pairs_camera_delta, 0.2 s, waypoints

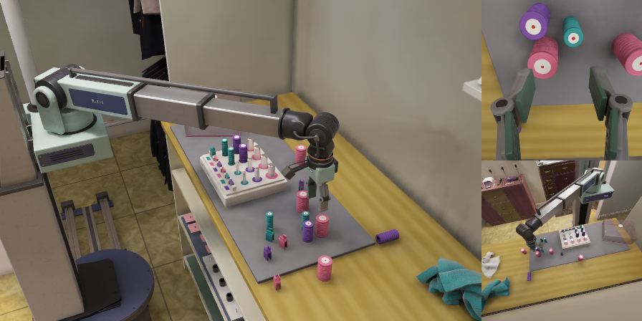R 212 110 1366, 3 82 57, -37 -52 77, 53. Base. Camera 1854, -3 -82 -57

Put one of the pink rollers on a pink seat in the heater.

position x=+15 y=+24 z=-6 rotation rx=-0.2 ry=+0.1 rz=-0.1 | base forward=+0 left=+0 turn_left=+0.0
